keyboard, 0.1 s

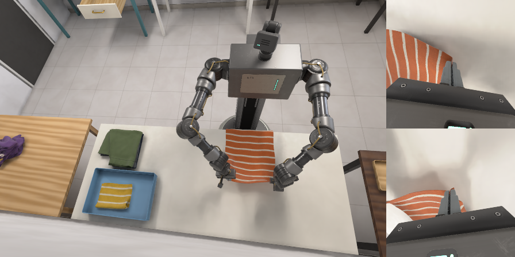R 58 1375 290, 21 97 -11, -97 22 11, 2. L 329 1377 265, 2 99 15, -11 15 -98, 2. Base. Camera 2270, -11 90 43, 99 12 0

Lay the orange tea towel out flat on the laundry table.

R> a1 f5 s9 k1 j1 x2 L> a1 f5 s9 k1 x2
